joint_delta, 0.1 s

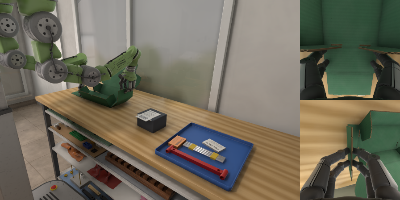R joints 8 3 58 52 76 -145 -34, 557 -197 119, 4 28 -96, -1 96 28, 0, tips 19 -6 146, 18 8 146, -18 8 147, -18 -6 145. L joints 6 4 54 39 55 -121 37, 559 192 23, 0 -23 -97, -100 0 1, 115, tips 19 65 147, 18 -65 146, -18 -65 147, -18 65 146. Torso joints 730. Base. Camera -317 -994 508, 77 53 -36, 58 -82 3

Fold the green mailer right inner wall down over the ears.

R508520500463523486504500t500499500i500501500m500501500r500499500 L500501499500500501500511t500507500i500494500m500493499r500507500 B500500500
